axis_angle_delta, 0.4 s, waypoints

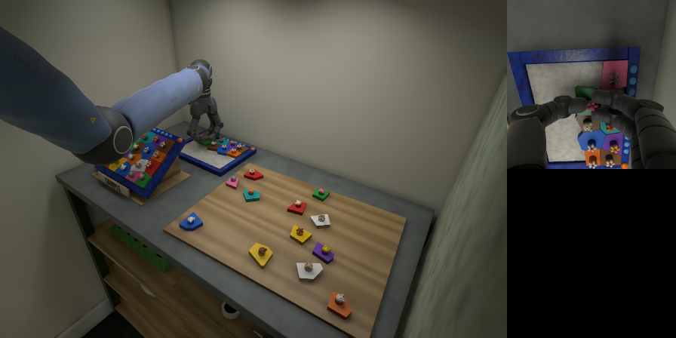R 954 -264 34, 0 -1 -100, 88 -48 1, 5, tips 0 -17 158, 15 9 160, -15 10 160. Base. Camera -20 -671 563, 82 18 -54, 23 -97 2

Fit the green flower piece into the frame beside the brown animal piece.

position: 0.1 -0.3 -0.6; gripper: 0.0; thumb: 0.0 0.3 0.0; index: 0.0 -0.1 0.0; middle: 0.0 -0.2 -0.1
base: 0.0 0.0 0.0
